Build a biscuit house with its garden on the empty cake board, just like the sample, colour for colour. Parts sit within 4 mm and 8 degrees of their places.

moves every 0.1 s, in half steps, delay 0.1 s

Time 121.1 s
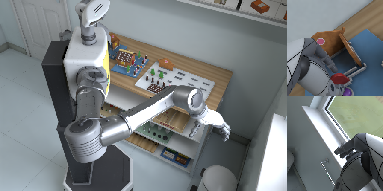C544 R569693404500600500600500503104t509490633i525612635m507613635r489613631e465650361 L430803726503600505455506411015t515472634i516427635m507454577r489456570e380730626

L499466499m500499502
L504440496
L516422491i500501500m499499502
L540430479
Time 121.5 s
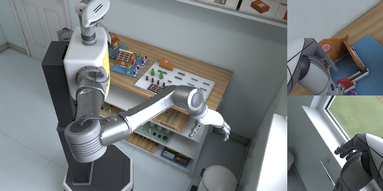C544 R569693404500600500600500503104t509490633i525612635m507613635r489613631e465650361 L431794726503600505455506411015t515471634i516427635m507453579r489457571e377726626

L570452464
L588470456
L595478455
L596482454
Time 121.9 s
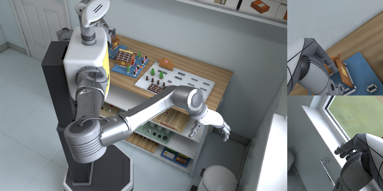C544 R569693404500600500600500503104t509490633i525612635m507613635r489613631e465650361 L447784718503600506455506411015t515471634i516427635m506453580r489457571e377726625

L595482452499502499500
L595484452
L595486452
L595486452
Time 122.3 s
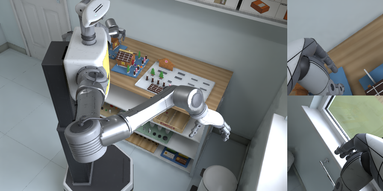C544 R569693404500600500600500503104t509490633i525612635m507613635r489613631e465650361 L468781708503600505455506411015t515471634i516427635m506453580r489457571e384733627

L596486454
L596488454e559522527
L595492452
L595494452499502501500
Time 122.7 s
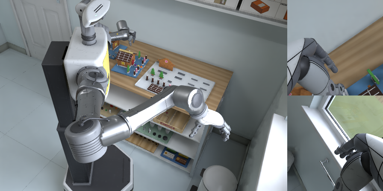C544 R569693404500600500600500503104t509490633i525612635m507613635r489613631e465650361 L489778698503600505455506411015t515471634i516427635m506453580r489457571e396740632

L593494454
L595496452
L595498452
L596498454e584520514
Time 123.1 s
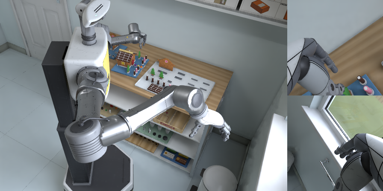C544 R569693404500600500600500503104t509490633i525612635m507613635r489613631e465650361 L510778687502600505454505411015t515471634i516427635m506453580r489457571e412746636

L595500452e587518511
L595504452e589520504
L595504452
L595504452
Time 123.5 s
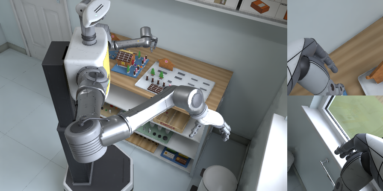C544 R569693404500600500600500503104t509490633i525612635m507613635r489613631e465650361 L532779677502600505454505411015t515471634i516427635m506453580r489457571e431750638

L595506452
L585512456
L570518464500502500500
L548520475
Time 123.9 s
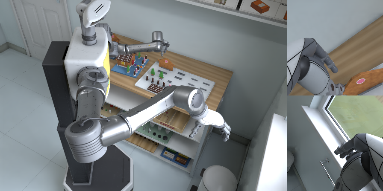C544 R570693404500600500600500503104t509490633i525612635m507613635r489613631e465650361 L552781667502600505454505411015t515471634i516427635m506453580r489457571e451754635

L525518485
L509512495
hold
hold
